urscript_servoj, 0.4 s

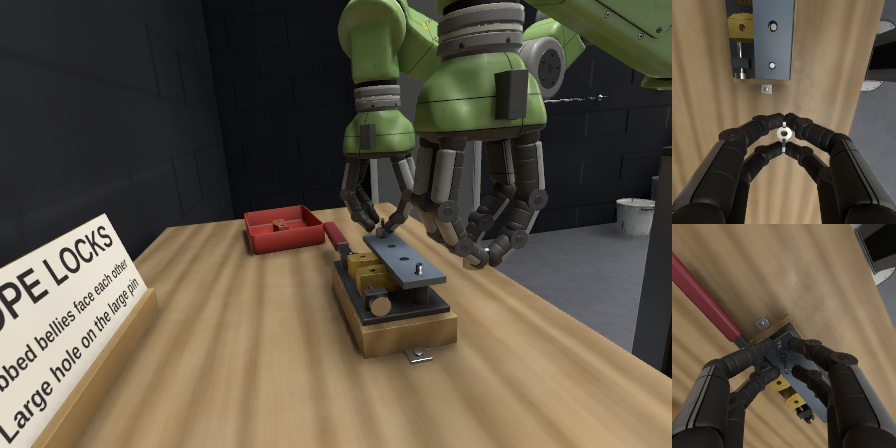R joints -18 8 38 62 128 137 3, 529 -50 960, 0 0 -100, -81 59 0, 14, tips 18 -18 146, 18 12 146, -18 16 146, -18 -12 146. L joints -4 9 26 83 106 164 109, 519 165 989, 0 0 -100, -100 1 0, 0, tips 19 7 146, 18 -6 146, -18 -6 146, -18 7 146. Torso joints 826. Base. Camera 690 439 1100, -18 -95 -27, -98 21 -7
servoj([-0.3196, 0.1318, 0.6665, 1.0806, 2.2309, 2.3942, 0.0453]) # right
rq_move(227) # right
set_thumb([0.018, -0.018, 0.146]) # right
set_index([0.018, 0.012, 0.146]) # right
set_middle([-0.018, 0.016, 0.146]) # right
set_ring([-0.018, -0.012, 0.146]) # right
servoj([-0.0748, 0.1509, 0.4570, 1.4561, 1.8432, 2.8635, 1.9081]) # left
rq_move(255) # left
set_thumb([0.019, 0.007, 0.146]) # left
set_index([0.018, -0.006, 0.146]) # left
set_middle([-0.018, -0.006, 0.146]) # left
set_ring([-0.018, 0.007, 0.146]) # left
set_torso([0.826])
set_base([0.000, 0.000, 0.0000])

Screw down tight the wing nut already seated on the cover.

servoj([-0.2519, 0.0549, 0.6847, 1.2770, 1.9877, 2.7010, -0.2661]) # right
rq_move(134) # right
set_thumb([0.018, -0.038, 0.146]) # right
set_index([0.018, 0.037, 0.146]) # right
set_middle([-0.018, 0.037, 0.146]) # right
set_ring([-0.018, -0.038, 0.147]) # right
servoj([-0.1922, 0.1911, 0.4758, 1.3483, 1.9949, 2.6964, 2.1782]) # left
set_thumb([0.019, -0.025, 0.124]) # left
set_index([0.017, 0.039, 0.109]) # left
set_middle([-0.018, 0.037, 0.109]) # left
set_ring([-0.019, -0.036, 0.110]) # left
set_torso([0.829])
set_base([0.000, 0.000, 0.0003])
